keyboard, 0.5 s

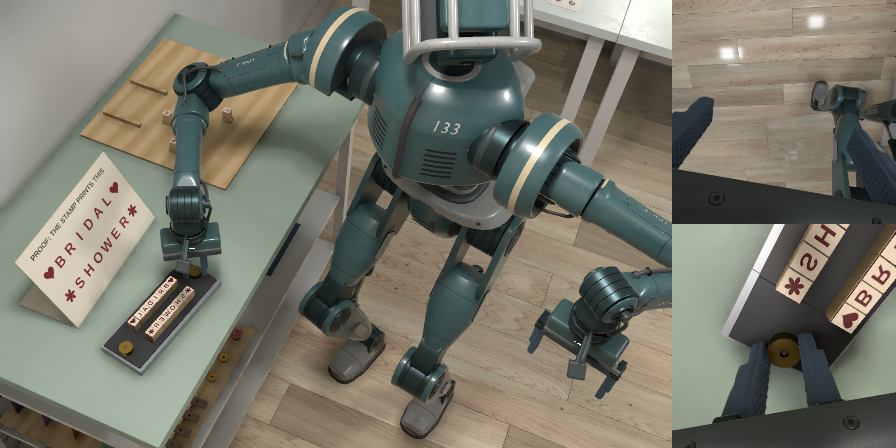R -214 1417 967, 0 100 0, -98 -1 -20, 25. L 417 1155 625, 0 100 0, -78 0 63, 110. Base. Camera 1456, 4 79 61, 100 -5 0

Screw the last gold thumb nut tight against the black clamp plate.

R> r1 s1 e63 x13
